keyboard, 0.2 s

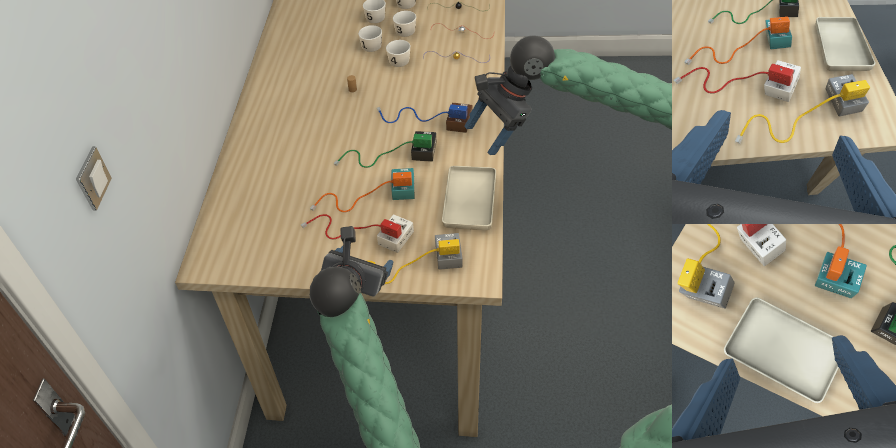R 177 1163 1237, -48 87 -12, -47 -14 87, 77. L -89 1174 929, 22 58 78, 92 15 -37, 85. Camera 1369, -9 75 66, 99 13 0

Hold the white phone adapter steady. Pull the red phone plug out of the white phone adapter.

R> a39 f19 s15 i1 q5 l3 x5 L> d3 f22 w30 e2 l2 x4
